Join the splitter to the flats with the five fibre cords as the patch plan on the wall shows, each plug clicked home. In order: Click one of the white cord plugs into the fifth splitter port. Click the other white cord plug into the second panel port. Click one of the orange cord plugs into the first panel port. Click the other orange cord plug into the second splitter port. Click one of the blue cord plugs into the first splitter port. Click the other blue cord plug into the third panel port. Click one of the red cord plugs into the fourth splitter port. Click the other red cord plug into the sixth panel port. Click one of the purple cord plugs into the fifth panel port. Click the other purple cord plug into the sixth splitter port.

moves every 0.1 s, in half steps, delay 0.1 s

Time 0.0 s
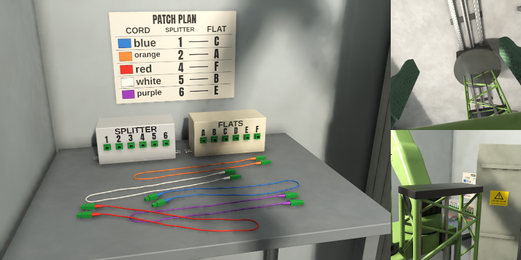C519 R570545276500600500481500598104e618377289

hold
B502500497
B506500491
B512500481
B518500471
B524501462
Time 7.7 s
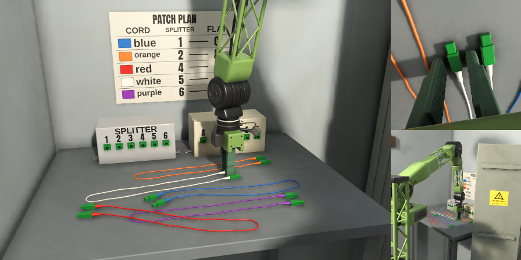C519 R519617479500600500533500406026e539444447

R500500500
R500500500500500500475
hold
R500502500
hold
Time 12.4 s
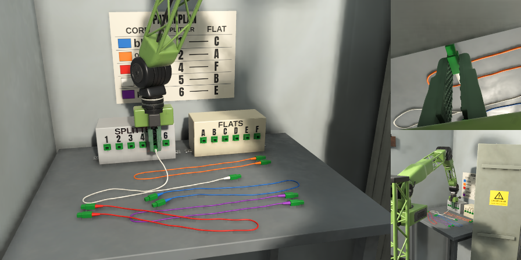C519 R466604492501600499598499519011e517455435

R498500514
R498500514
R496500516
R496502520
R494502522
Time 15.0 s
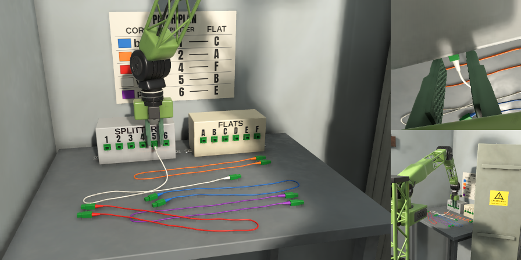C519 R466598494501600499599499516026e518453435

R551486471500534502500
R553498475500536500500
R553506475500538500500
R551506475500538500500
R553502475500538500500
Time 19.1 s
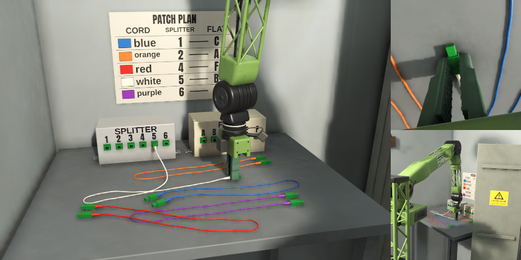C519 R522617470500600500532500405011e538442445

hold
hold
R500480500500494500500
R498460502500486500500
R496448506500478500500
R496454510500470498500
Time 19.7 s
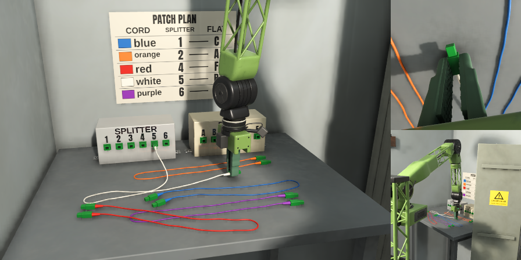C519 R522612471500600500537500407011e539438443

R494462516500466498500
R494472516500464500500
R492480520500464500500
R492484520500464500500
R492488520500464500500
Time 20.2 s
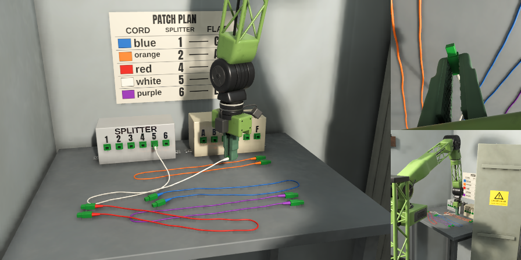C519 R520603475501600500564500423011e542432441

R492492520500464500500
R492494522500464500500
R492494522500464500500
R492494522500464500500
R492494520500464500500
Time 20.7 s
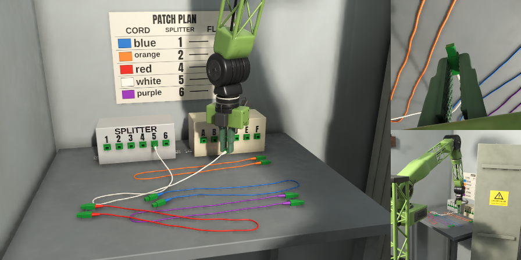C519 R518601480501600500586500449011e543431441

R492494520500464500500
R490492522500464500500
R492494522500466500500
R493496524500466500500
R493500526500466500500
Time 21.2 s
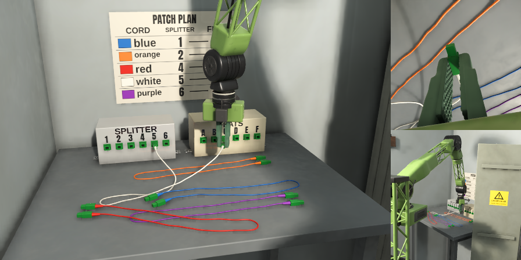C519 R516599486501600500598499481011e543432442

R493502526500468500500
R491506528500472500500
R493512530500476500500
R493520532500480500500
R493522530500484502500
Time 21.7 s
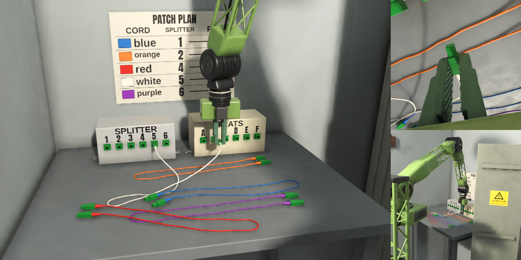C519 R514600494501600500600499509011e543436445

R495518524500490502500
R496514518500494500500
R498508510
hold
hold
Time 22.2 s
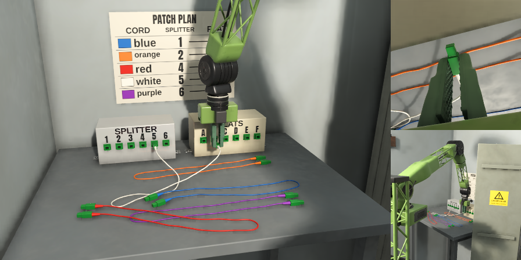C519 R513605499500600500598500518011e543442448

R500496504
R502494508
R502496512
R498498514
R496500516500498500500
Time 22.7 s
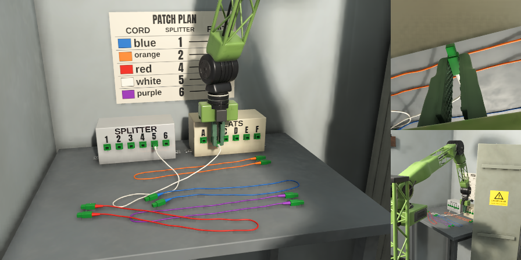C519 R513604501500600500598500518011e544442448

R498500514
R498500514
R496500516
R496498518
R496500520
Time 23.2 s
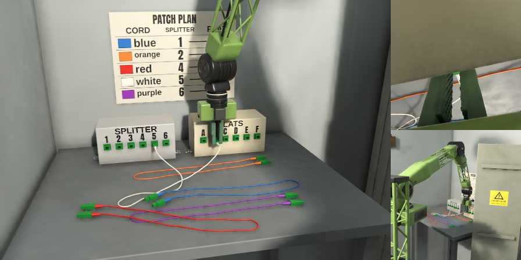C519 R512604505501600499598500519011e544444450

R494500520
R496500516
R494500516504500502500
R496500514
R496500508
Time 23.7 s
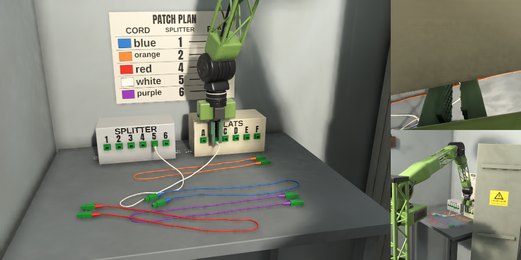C519 R512604506501600499598500519011e544445450

R498500502
R500498500
R500498498
hold
hold
R500498500500500500515
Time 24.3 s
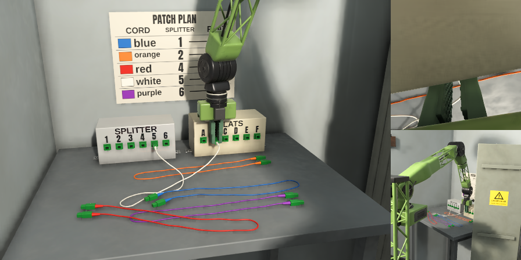C519 R512604506500600501598500519011e545444450

hold
hold
hold
hold
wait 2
R504480492500502500500
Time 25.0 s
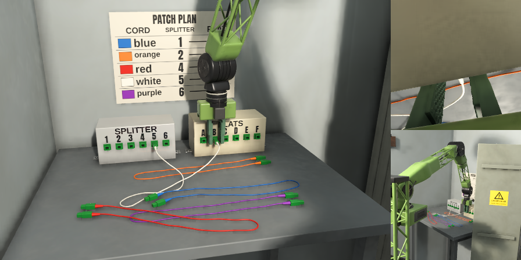C519 R512604506500600501598500519026e544444450

R508460484500506500500
R516458482500518500500
R524474489500530500500
R528490495500536500500
R526496499500538500500
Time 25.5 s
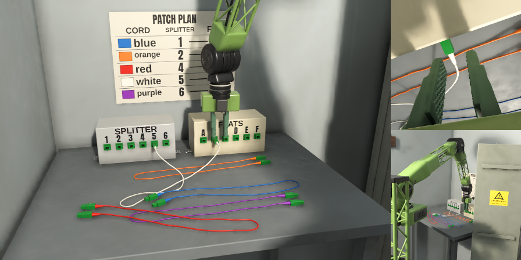C519 R515597503500600501600500506026e547437447

R526502499500538500500
R526506499500538500500
R528504499500538500500
R528504501500538500500
R526506501498538500500
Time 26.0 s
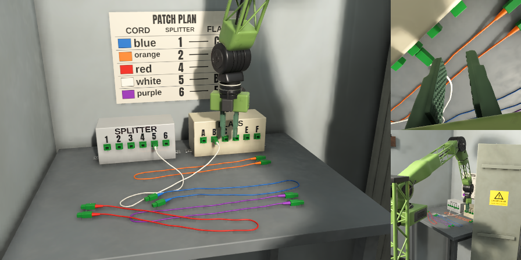C519 R522596503500600501596500471026e551435448

R526506499498538500500
R526504499500538500500
R526504501500540500500
R526504501500540500500
R528506501500538500500
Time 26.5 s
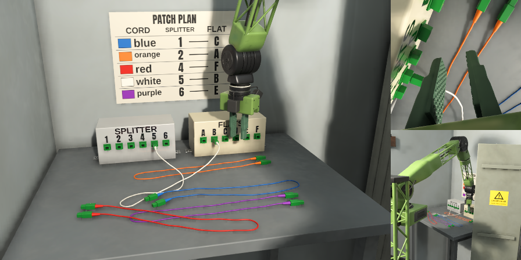C519 R530598503500600500578500438026e556435451

R528504499500538500500
R526504499500538500500
R526504501500538500500
R526504501500536500500
R524504501500534500500
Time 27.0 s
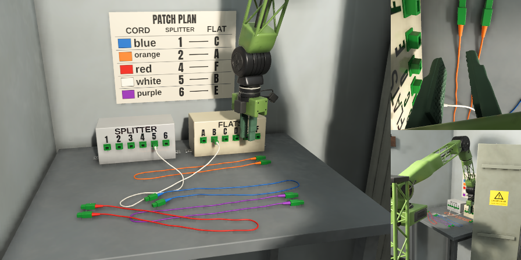C519 R537599503500600500551500414026e560434453

R520504500500530500500
R514504500500522500500
R510502500500516500500
R506500500
hold
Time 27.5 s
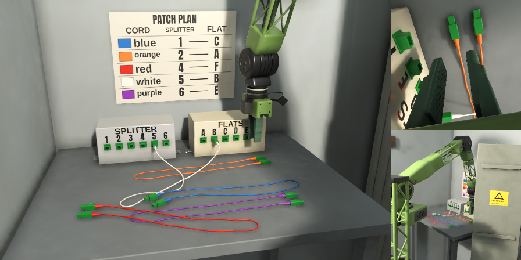C519 R542600503500600500528500404026e563434454

R500500502500500500500
hold
R500500500
hold
R502500500502500496500
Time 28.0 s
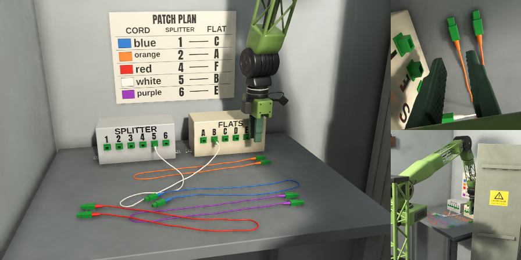C519 R542600503500600500527500404026e563434454

R502502500504500492500
R504504498508500486497
R506506496510500480500
R506516498512500480500
R508532504510500484500
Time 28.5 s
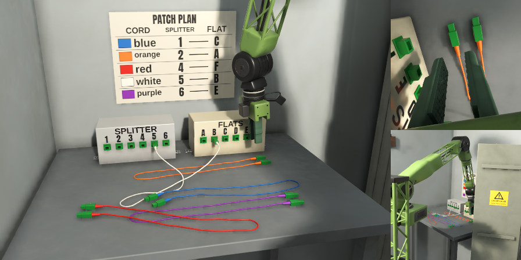C519 R543601503512599506527503404023e559435452

R510544504506500490500
R510548504
R508544504502500498500
R508536506
R506528504
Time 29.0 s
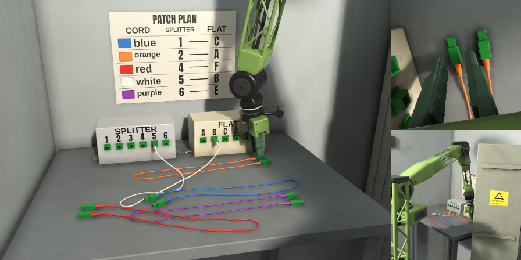C519 R546613504518598510528505404023e555444455

R504520502
R502514502500500500493
R500508500
hold
R500502500500500500484
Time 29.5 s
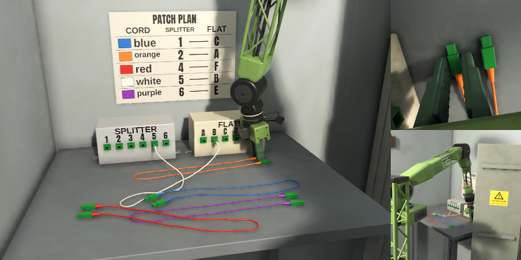C519 R546617504518598510527505404016e555448457

hold
hold
hold
hold
hold
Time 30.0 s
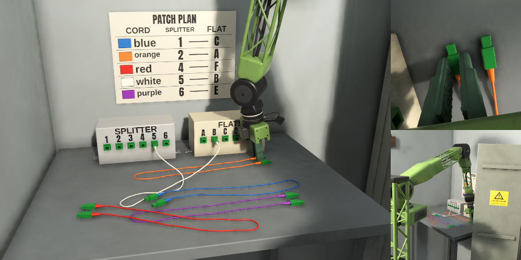C519 R546617504518598510527505404011e554448457

R496480498
R492456494500498500500
R482430490500492500500
R472420491500486500500
R464434493498478500500
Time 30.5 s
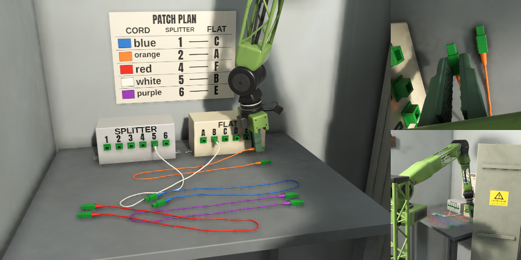C519 R543606503518598511531505405011e554441454

R462460491498468500500
R462480493498464498500
R462488495498464498500
R464492497498464500500
R464498497500462500500
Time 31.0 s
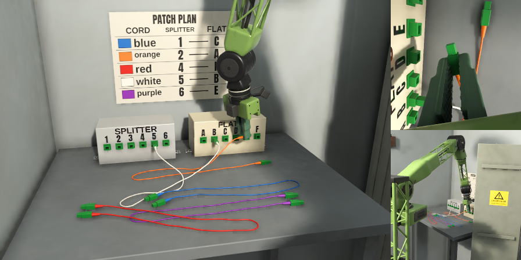C519 R533597501515598514559503419011e550432446

R464500495500462500500
R464500495500464500500
R466500495498464500500
R466500495498464500500
R464500495500464500500
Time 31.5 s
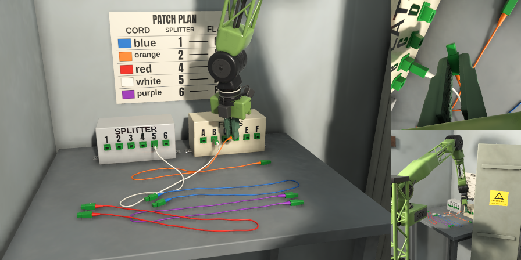C519 R524597500509598518583502444011e546432444

R464500495500464500500
R464498495500464498500
R464498495500464498500
R464500495500462500500
R464502495500462500500
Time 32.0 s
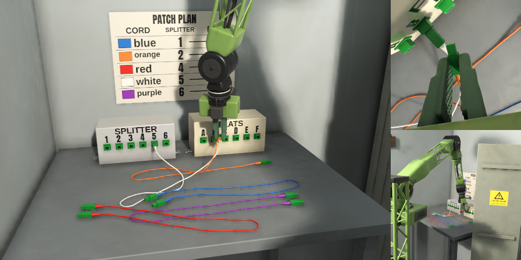C519 R514597498504598520597501476011e541432441

R468504497500466500500
R470506499500468498500
R474510501500470498500
R480514502500474500500
R486518504500480500500
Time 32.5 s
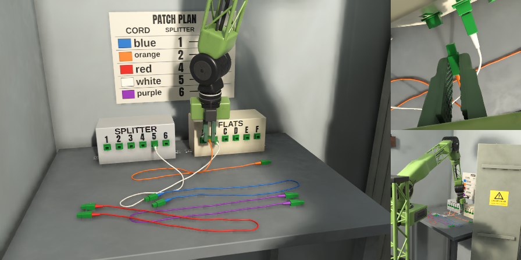C519 R506599498499598520600500507011e538434440

R490522508500484500500
R492522508500488500500
R496518508500492500500
R500508504500496500500
hold
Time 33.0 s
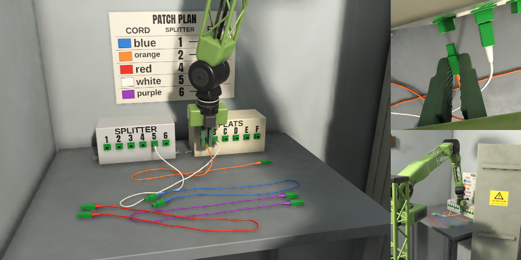C519 R504604500496598520598500519011e536439442

hold
R500502506
R500502514502500502500
R498502516
R498500516
R496500516
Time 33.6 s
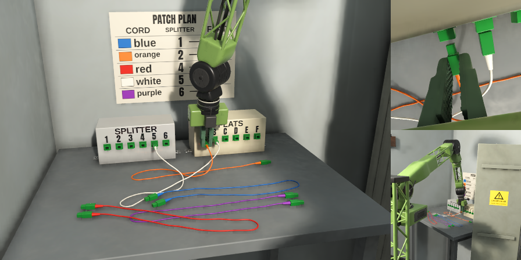C519 R504604502495598521598501519011e537440443

R496500516
R496502518
R496500522
R494500522
R494502520
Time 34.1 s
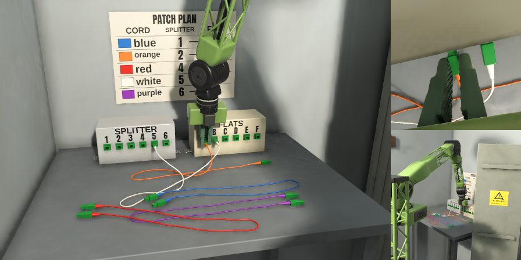C519 R503604505496598520598500519011e538442444

hold
hold
R498502508
R498502502
R500500500
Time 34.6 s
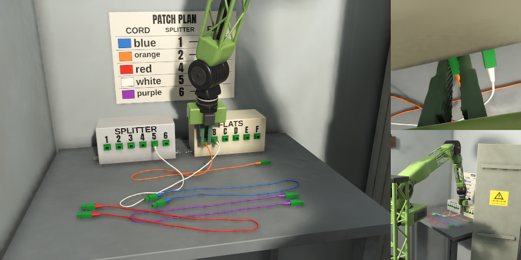C519 R503604505496598520598500519011e538442444

R500500498
hold
R502500498
hold
hold
R502500498500500500515
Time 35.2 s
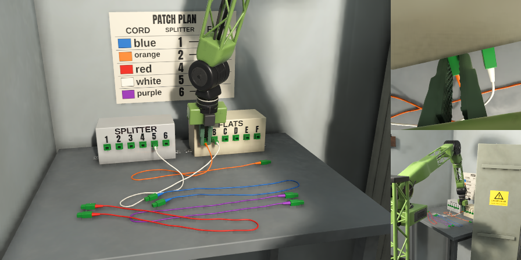C519 R503604505495598521598501519011e538442444

R500500500
R500500500
hold
hold
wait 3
R502480492
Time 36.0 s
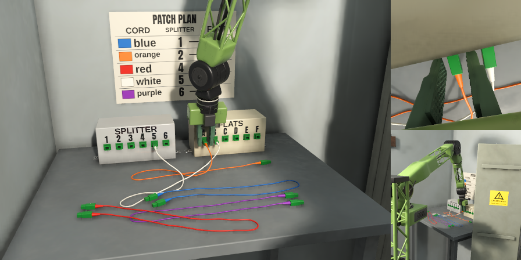C519 R503604505495598521598501519026e538442444

R506462486498502500500
R520456482498514500500
R534470481496528498500
R538484485494534498500
R540496489494536500500
